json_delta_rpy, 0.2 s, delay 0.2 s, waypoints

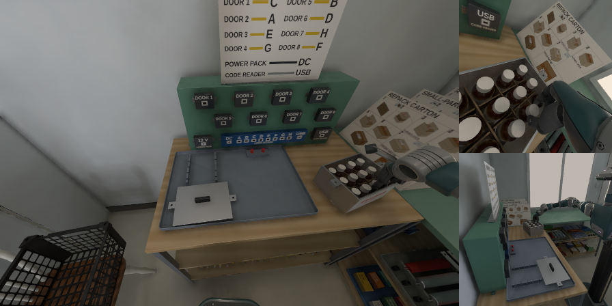R 490 -533 105, -1 -1 -100, 70 -71 0, 11, tips 16 30 124, 15 67 125, 7 45 63, -10 43 56, -22 42 50. Base. Camera 134 -3 579, 73 3 -69, 4 -100 0

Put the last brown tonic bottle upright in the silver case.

{"arm": {"position": {"x": 0.3, "y": -0.1, "z": 1.0}, "rotation": {"roll": 0.6, "pitch": 0.3, "yaw": 0.4}, "grip": 0.16, "thumb": {"thumb_x": -1.5, "thumb_y": -2.4, "thumb_z": 0.2}, "index": {"index_x": 0.6, "index_y": 2.6, "index_z": 0.2}, "middle": {"middle_x": 0.0, "middle_y": 0.0, "middle_z": -0.1}, "ring": {"ring_x": -0.2, "ring_y": 0.3, "ring_z": -0.2}, "little": {"little_x": 0.4, "little_y": 0.0, "little_z": 0.0}}, "base": {"forward": -0.5, "left": -0.4, "turn_left": 0.0}}
